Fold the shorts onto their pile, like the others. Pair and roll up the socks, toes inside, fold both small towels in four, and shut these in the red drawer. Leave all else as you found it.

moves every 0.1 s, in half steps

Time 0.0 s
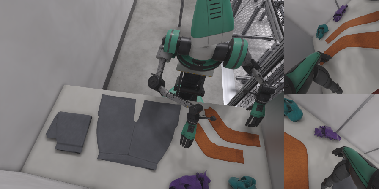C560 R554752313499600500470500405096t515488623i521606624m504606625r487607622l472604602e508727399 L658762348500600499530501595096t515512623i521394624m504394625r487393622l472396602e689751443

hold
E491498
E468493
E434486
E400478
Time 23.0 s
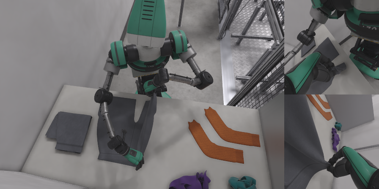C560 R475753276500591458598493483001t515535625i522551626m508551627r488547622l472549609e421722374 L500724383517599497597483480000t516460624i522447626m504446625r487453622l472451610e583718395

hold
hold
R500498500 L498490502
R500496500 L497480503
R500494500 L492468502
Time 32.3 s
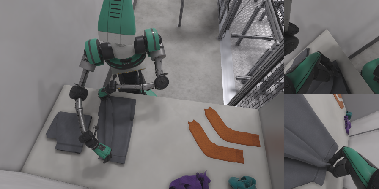C560 R421770288484591462597508477001t515535625i521551626m508551627r488547622l472549609e374727386 L409768402496600500598504480000t515459624i520445626m504447625r488453622l472451610e516729401

R502502500504508518500 L502504502506500527500
R502500500504506516500 L500502502505500523500
R500502500503506512500 L500502502504500518500
R500500500500504508500 L500502502503500512500
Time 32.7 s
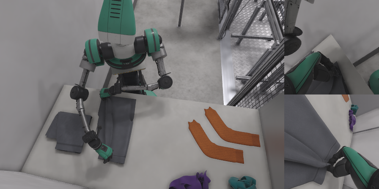C560 R421770288474590465595517473001t515535625i521551626m508551627r488547622l472549609e376725384 L409769402482598503596518480000t515459624i520445626m504447625r488453622l472451610e523735406

hold
R500500500500500502500
hold
hold
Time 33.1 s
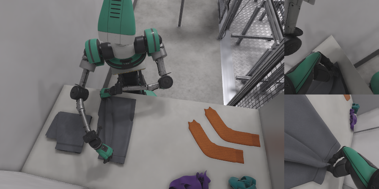C560 R421770288472589465594519472001t515535625i521551626m508551627r488547622l472549609e377725384 L409769402480598503596521480000t515459623i520445626m504447625r488453622l472451610e524736406

Rt505540479m497487492r500501500 Lt505465480i499523489
Rt503528488i498487494m496494495r499507501l498506501 Lt503477489i500513494m500503497r499493501l499494501
Rt501503498i500508500m498511499r499518501l498515501 Lt501503499i500494499m500489500r499480502l498482501
Rt501484500i500522500m501523500r499526500l500525500 Lt500521501i500481500m500482500r500474500l500475500
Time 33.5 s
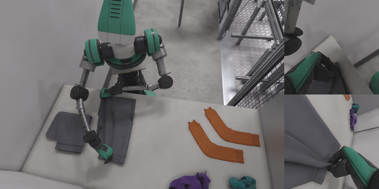C560 R421770288472589465594519472005t514536624i521555626m503557626r487559623l470559610e377725384 L409769402480598503596521480003t515460623i521442625m504441625r486440624l470439611e524736406

Rt501480500i501521500m501519499r500521500l501519500 Lt500525501i499482499m500484500r500479500l501482499
Rt501480500i500522498m501515499r501511499l501511499 Lt500522501i500485500m500486500r501490498
Rt500493500i500516498m501506500r501504499l502506499 Li500495500m500493500r501496499l501494499
Ri500513498m500502500 Lt500506500
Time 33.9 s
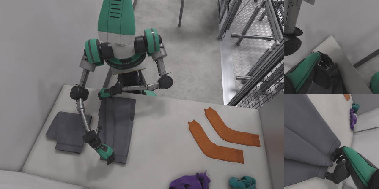C560 R421770288472589465594519472044t515517624i521576624m504575625r487574622l472575610e377725384 L409769403480598503596520480043t515483624i521424625m504425625r487425622l472425610e524736406

Rt500502500i500508500
Rl500501500 Lt500502500
Ri500500501 Lt500501500
R498500500i500498501 L498500500
Ri500497501 Lt500500501
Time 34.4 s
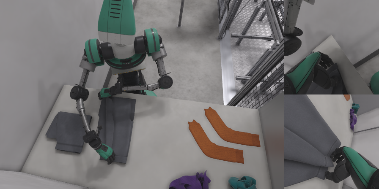C560 R421770288472589465594519473045t515518624i521582624m504575625r487575622l472578609e377725384 L409769403480598503596520480045t515484624i521425626m504424625r488425622l472422609e523736406

R496500501i500496501 L496500501t500499501
R494500501i500495501 L496500501
R492500502i500495501 L494500501t500498500
R492500502 L492500502
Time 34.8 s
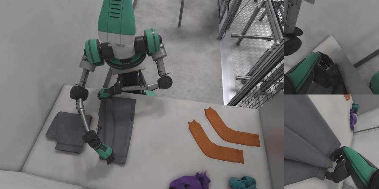C560 R420770288472589465594519472042t515518624i521577626m504575625r487575622l472578609e376725384 L408769403480598503596520480044t515483625i521425626m504424625r488425622l472422609e523736406

R492500502i500497500 L490500502t500498500
R490500502i501497500 L490500502
R488500503 L490500502t501498500
R488500501 L489500505t501498499
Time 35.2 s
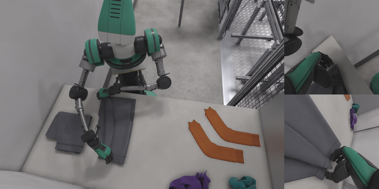C560 R418770289472589465594519473041t515518624i521574626m504575625r487575622l472578609e375726385 L406769403480598503596520480042t515482625i521425626m504424625r488425622l472422609e521736406

R486500501 L485500505
R482500504 L482500504
R479500505 L480500502
R477500505i499500499e481496506 L479500505
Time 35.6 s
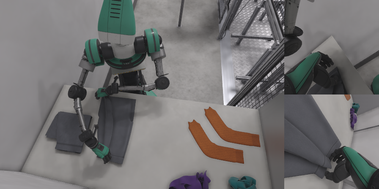C560 R414770289472589465594519472041t515518624i522574626m504575625r487575622l472578609e372726386 L402769404480598503596520480041t515481624i521425626m504424625r488424622l472422609e518736405

R474502504e479494507 L475500506
R472500504 L473500506500500502500e476496493
R471500507 L469500507t500500501
R467500507 L468498505
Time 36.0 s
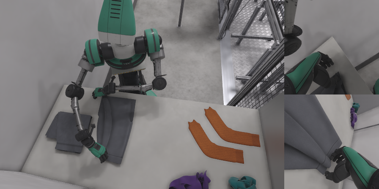C560 R408770290472589465594519473041t515518624i521575625m504575625r487575622l472578609e368725388 L396769405479598504596521480042t515481624i521425626m504424625r488424622l472422609e513736404

R465500508 L467500507t499500501
R467500507 L467500507
R468500505i501500500 L469500507
R472500504i501500501 L472498504500500500500
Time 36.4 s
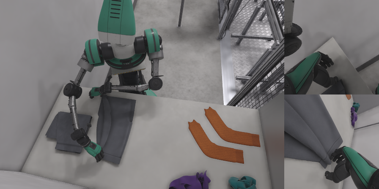C560 R402770292472589465594519473042t515518624i521575625m504575625r487575622l472578609e364725390 L389769407480598504596521480042t515481625i521425626m504424625r488424622l472422609e506735404

R475500506 L475498506t500500499
R480500504 L480500504
R488500503 L488500503
hold
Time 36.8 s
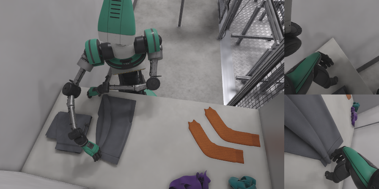C560 R398770292472589465594519473042t515518624i521576626m504575625r487575622l472578609e362725391 L386769407480598504596521480041t515481624i521425626m504424625r488424622l472422609e502735404

L500498500
hold
Rt500502500i500495499m500498500r500497500l500497500 L502498500t500504500i500497500m500497500r500497500l500497500
R498492502t500508500i500490499m500492500r500492500l500492500 L506488492499494496500t500509500i500491500m500492500r500491500l500492500
R499480506502500500500t500512500i500487499m500489500r500488500l500488500 L514478482500490492500t500514500i500486500m500487500r500486500l500487499
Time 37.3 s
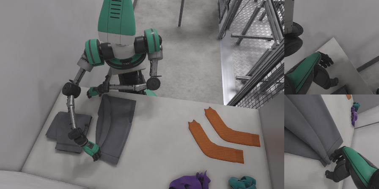C560 R398769293472590465594519472032t515523624i521569625m504570625r487570622l472572609e361725391 L387767406481598503597519483053t515487624i521419626m504419625r488419622l472416609e502735404

R500466510502500498500t500511500i500489500m500488500r500488500l500488500 L524464472499482486500t500517500i500484500m500484500r500483500l500485497e512446473
R503460514503498495500t500510500i500491500m500489500r500495500 L533456464498478482500t500517500i500485500m500484500r500485500l500487496e515426466
R504464518503498495500t500503500i500496500m500495500r500495500l500494500 L538454459498476480500r500490500e515414468
R504476520505500497500t500503500i500496500m500496500r500496500 L537462457499474480500e515426476
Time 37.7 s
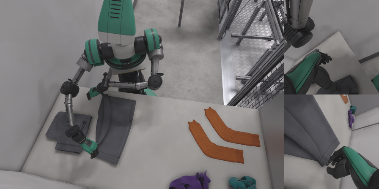C560 R399762296475591467595517474011t515533624i521559625m504559625r487561622l472561609e359723392 L394759398493600500600507498089t515506624i521401626m504401625r488401622l472401605e505722398

R505488523507500496500t499500500i499500500m500499500r500495500l500496500 L540476458500472484500e520450487
R506494527509498496500t500510497i499495499m500497499r500494500l500495500 L544490457500472490500e527476494
R509494531509498496500t500502500i500499500m500499500r500500499l501500500 L547496455499470496500
R512496534510500498500t501506498i500497499m500498499r500498500l501498500 L549500454500468498500
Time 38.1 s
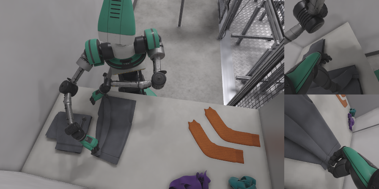C560 R400761302477593472596516475003t515538623i521556625m504557625r487556621l473558609e357723394 L404757389499600500598501519090t515506624i521401626m504401625r488400622l472401605e511715396

R515494538510500498500t502514495i500493497m500496498r500497500l500497500 L551500452500468498500
R517496539509500496500t500498501i500501501m500501501r500502500l500502500 L551500454500468500500
R516498542509500496500m500502501r500503500 L553500453500468500500
R517498541509500496500i500503501 L555500453500468500500
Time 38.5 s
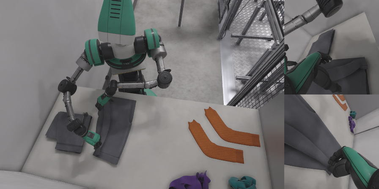C560 R404760310480595478596515476004t515538624i521557626m504557625r487557622l473559609e354723396 L414757379499600500591501541090t515506624i521401626m504401625r488400622l472401605e521715397

R517498541509500496500 L555500453500470498500
R519500541510500498500 L555500453500468498500
R519498539510498498500 L553500451500468500500
R519500537509498496500 L553500451500468500500
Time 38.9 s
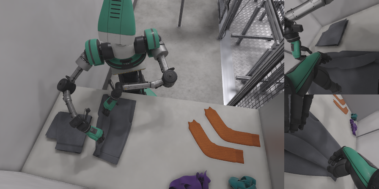C560 R408760319482597484596515478006t515536624i521557625m504557625r487558622l473560609e351724398 L426757369499600500579501561090t515506624i521401626m504401625r488400622l472401605e528715399

R518500535507500496500 L553500451500468500500
R520502532506500499500 L550500450500468498500
R522502532506500499500 L546500451500468498500
R524506532506500499500 L544500451500468500500
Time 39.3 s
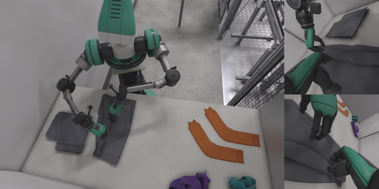C560 R412760325483598488597514478006t515536624i521557625m504557625r487558622l473560609e350724400 L435757360500600500565500576090t515506624i521401626m504401625r488400622l472401605e533715401

R525508529504500499500 L542500451500468500500
R527510529504500499500 L540504450500468498500
R529512528506500499500 L536516451500468498500
R529514528506500499500 L530530452500470500500
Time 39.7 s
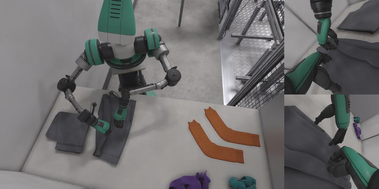C560 R418763331484598491597514478006t515536624i521557625m504557625r487558622l473560609e350725401 L444759348500600500543500590090t515506624i521401626m504401625r488400622l472401605e535716402

R528514524506500499500e504502499 L527538455500472500500
R525512519e503500497 L522538460498476498500
R520508514502500500500 L516530470498482498500
R515508511502500500500 L510522481498486500500
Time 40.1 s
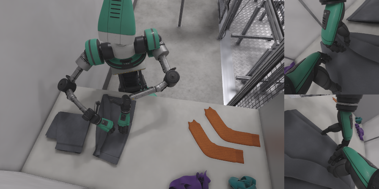C560 R423766335484599494597514479006t515536624i521557625m504557625r487558622l473560609e350726401 L448766340500600500529500596090t515506624i521401626m504401625r488400622l472401605e533719402

R508502506 L506510490
hold
hold
hold
hold
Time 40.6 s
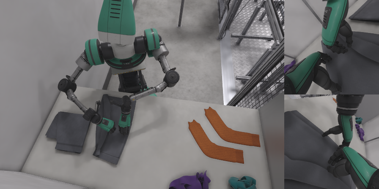C560 R423766336484599494597514479006t515536624i521557625m504557625r487558622l473560609e351726401 L448767340500600499527501596090t515506624i521401626m504401625r488400622l472401605e533719402

R498506500502500500500 L498502500
R498510498504500499500 L498506498502500500500
R498514500504500499500 L498508498
R498514500504500499500 L498508498
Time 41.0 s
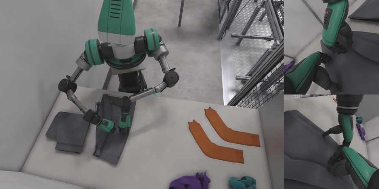C560 R423768336485599496597514479006t515536624i521557625m504557625r487558622l473560609e351727401 L448769339500600500527500596090t515506624i521401626m504401625r488400622l472401605e532720402

R498512500504500499500 L498506498500500498500
R498508500 L498504500
L500502500
hold
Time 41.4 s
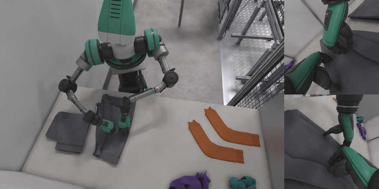C560 R422770336485599498597514479006t515536624i521557625m504557625r487558622l473560609e351728401 L448770339501600500527500596090t515506624i521401626m504401625r488400622l472401605e531720402

R500500500
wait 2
L500502500
L500506500
L500510500
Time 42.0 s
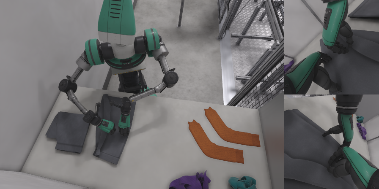C560 R422770336485599498597514479006t515536624i521557625m504557625r487558622l473560609e351728401 L448771339501600500527500596090t515506624i521401626m504401625r488400622l472401605e531721402

L498510500
L498508502
L500510502
Lt501499500
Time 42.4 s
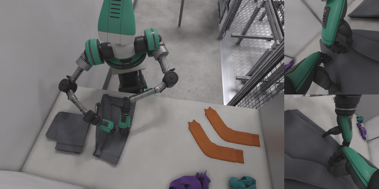C560 R422770336485599498597514479006t515536624i521557625m504557625r487558622l473560609e351728401 L448771339500600499527501596090t514506624i521401626m504401625r488400622l472401605e531721402

Li500499500
hold
Lt501499501
Li501499499
Lm501500501
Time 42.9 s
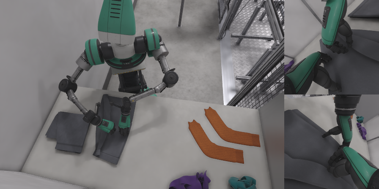C560 R422770336485599498597514479006t515536624i521557625m504557625r487558622l473560609e351728401 L448771339500600499527501596090t515506625i521401625m504401625r488400622l472401605e531721402

hold
L500510500m501499501
R500502500
Lr499500499
R498504498
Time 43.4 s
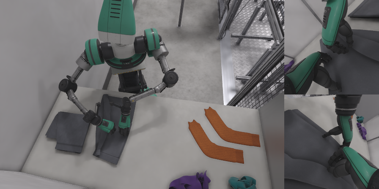C560 R423770336485599498597514479006t515536624i521557625m504557625r487558622l473560609e351728401 L448771339500600499527501596090t515506625i521400625m504401625r488400622l472401605e531721402

R492504500 Lt501499500
R484504504
R480502504 Li499500501
R480502504
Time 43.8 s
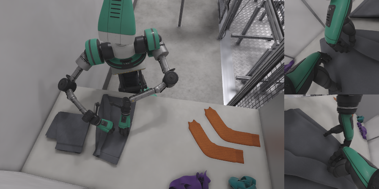C560 R420771337485599498597514479006t515536624i521557625m504557625r487558622l473560609e349727403 L448771339500600499527501596090t515506624i521400625m504401625r487400621l472401605e531721402

R480502504 Lt500499500
R480504504
R480504504
R480502504 Li500500499
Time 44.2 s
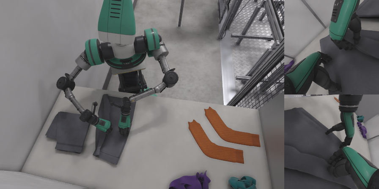C560 R416771338485599498597514479006t515536624i521557625m504557625r487558622l473560609e347726405 L448771339500600499527501596090t515506624i521401626m504401625r487400621l472401605e531721402

R480502504 Lt501498500
R479504505
R479504505 Lm500498501
R480502502 Li500501500
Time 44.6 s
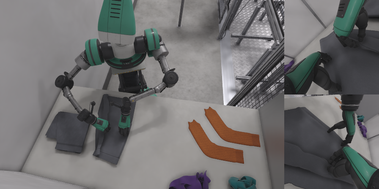C560 R412771339485599498597514479006t515536624i521558625m504557625r487558622l473560609e344725408 L448771339500600499527501596090t515505624i521400625m504401625r487400621l472401605e531721402

R480502502 L500510502
R480502504
R480502504 Lm501499500
R480500504i500499500
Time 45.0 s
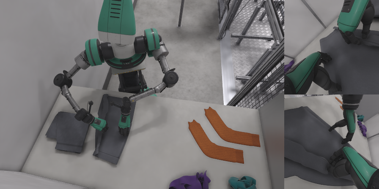C560 R408772340485599498597514479007t515536624i521558625m504557625r487558622l473560609e342724410 L448771339500600499527501596090t515505624i521401625m504400626r487400621l472401605e531721402

R480500504 Lt500500501
R479502507
R481502506t500501500i500499500
R480500504 Li500500501
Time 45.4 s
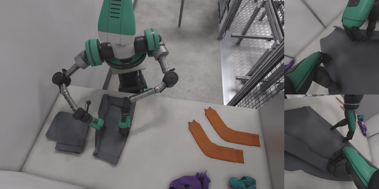C560 R404772342485599498597514479006t515536624i521558626m504557625r487558622l473560609e339722412 L448771339500600499527501596089t515505625i521401625m504400625r487400621l472401605e531721402

R480500504
R480502504 Lt500500499
R480502504 Lt500501500r500501500l500501500
R480502504 Lt500494501i500503500m500502500r500505500l500504502
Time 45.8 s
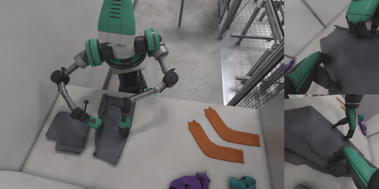C560 R400772343485599498597514479005t515537624i521557626m504557625r487558622l473560609e337720415 L448771339500600499527501596090t515505625i521401626m504400625r487401621l472402606e531721402

R479502505 Lt500487502i500507501m500505500r500506500
R479500505t500499500 Lt500485502i500508501
R481500506 Lt500489501i500506501
R481500506i500500499 L500512502t501496500i500503500r500502501l500501500
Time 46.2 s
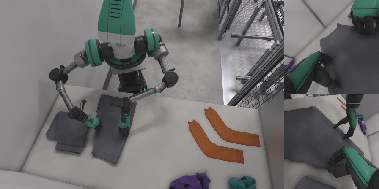C560 R396771344485599498597514480006t515536624i521557626m504558625r487558622l473560609e335717417 L447771339500600499527501596077t514497626i521405626m504404625r487406621l472405607e531721402

R480502504 Lt501500500i500501500
R480500504 Lt501502499m500501500
R482500504 L500510502t501503500i500500499r500502500l500501500
R482500504i500500501 Lt501503499
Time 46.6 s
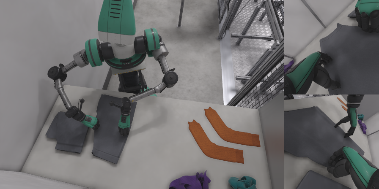C560 R392771345485599498597514480006t515536624i521557625m504557625r487558622l473560609e333715420 L447771339500600499527501596079t515499626i521405626m504404625r487408622l472407607e531721402

R488500503 Ll500501501
Lt500502499
Lt500501500m500502501r500502500l500502501
L502512502i500501501
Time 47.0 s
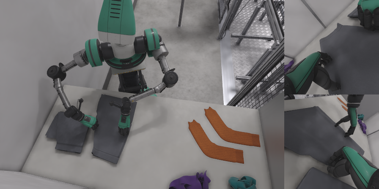C560 R390771346485599498597514480006t515536624i521557626m504557625r487558622l473560609e333714421 L447771339500600499527501596081t515501625i521405625m504404625r487409622l472409608e531721402

Lr500502500
Re502514502 Li500501500
Re505530505
Re510542506
